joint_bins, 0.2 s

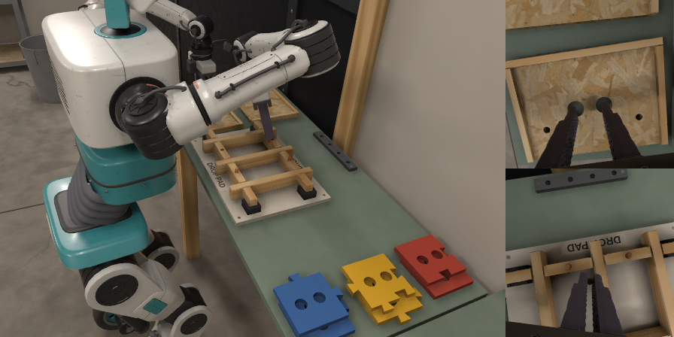R joints 111 10 -111 104 -87 75 -64, 436 -23 87, 24 -11 -96, -42 -91 0, 8. L joints 110 66 -122 121 -89 75 -131, 376 300 33, 0 0 -100, -6 -100 0, 37. Torso joints 318. Base. Camera -125 -842 707, 42 68 -60, 87 -50 5

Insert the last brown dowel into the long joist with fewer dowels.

132 112 134 145 134 133 173 0 128 128 128 128 128 128 128 73 128 128 128 128
